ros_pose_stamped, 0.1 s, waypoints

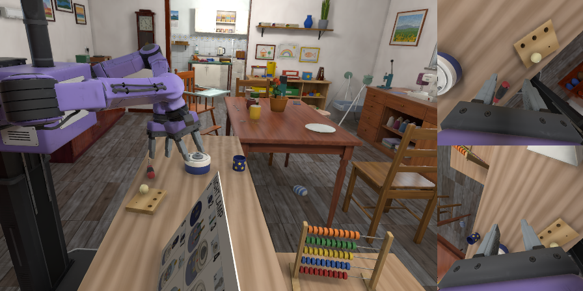R 564 -141 988, 34 8 -94, -72 -62 -31, 46. L 423 11 908, -6 -15 -99, -78 -61 15, 54. Base. Camera 643 -925 1328, 0 93 -37, 100 2 5
right_pose: {position: {x: 0.5637, y: -0.1406, z: 0.9878}, orientation: {x: -0.889, y: 0.423, z: -0.138, w: 0.110}}
right_gripper: {position: 0.0457}
left_pose: {position: {x: 0.4227, y: 0.0106, z: 0.9075}, orientation: {x: 0.896, y: -0.436, z: 0.006, w: 0.084}}
left_gripper: {position: 0.0538}
base: {forward: 0.0000, left: 0.0000, turn_left: 0.000}

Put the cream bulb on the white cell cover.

right_pose: {position: {x: 0.5799, y: -0.1615, z: 0.9995}, orientation: {x: -0.891, y: 0.409, z: -0.159, w: 0.111}}
left_pose: {position: {x: 0.4116, y: -0.0185, z: 0.8932}, orientation: {x: 0.919, y: -0.389, z: 0.006, w: 0.060}}
base: {forward: 0.0000, left: 0.0000, turn_left: -0.001}
